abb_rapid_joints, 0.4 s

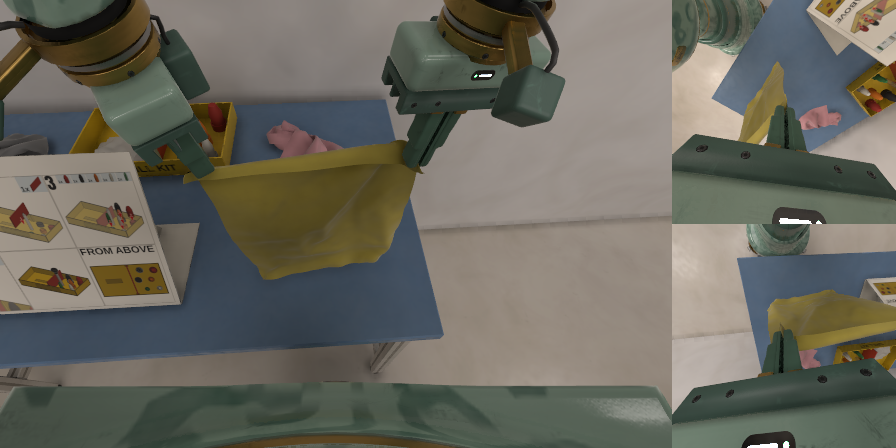R joints 128 34 -104 122 -90 87 -138, 349 -88 362, 4 13 -99, -25 96 12, 2. L joints 125 44 -97 132 139 -100 60, 334 142 365, 15 -5 -99, 83 55 10, 2. Torso joints 420. Base. Head 0 57. Camera 110 0 594, 54 0 -84, 0 -100 0
T_ROB_R: MoveAbsJ [128.1,34.5,-104.0,121.9,-89.6,87.3,-137.6], vmax, fine, tool0;
T_ROB_R: g_MoveTo 2.4;
T_ROB_L: MoveAbsJ [125.4,43.8,-97.5,131.7,139.0,-99.7,59.9], vmax, fine, tool0;
T_ROB_L: g_MoveTo 2.4;
Set_torso [420.2];
Set_base [0.0,0.0,0.0];
Set_head [-0.1,57.2];

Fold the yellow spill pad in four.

T_ROB_R: g_MoveTo 3.4;
T_ROB_L: g_MoveTo 5.3;
